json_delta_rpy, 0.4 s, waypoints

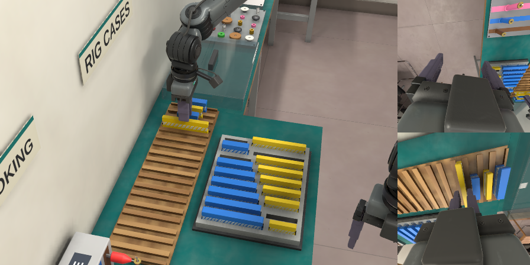R 110 -372 66, 0 0 -100, -96 -27 0, 18. L 448 209 228, 0 0 -100, 0 -100 0, 94. Base. Camera 1081 187 953, -67 -36 -65, -48 88 1

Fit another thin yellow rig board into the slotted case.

{"right": {"position": {"x": 0.4, "y": -0.3, "z": -25.0}}, "left": {"position": {"x": 0.1, "y": 0.0, "z": 0.0}}, "base": {"forward": 0.2, "left": -0.1, "turn_left": 0.0}}
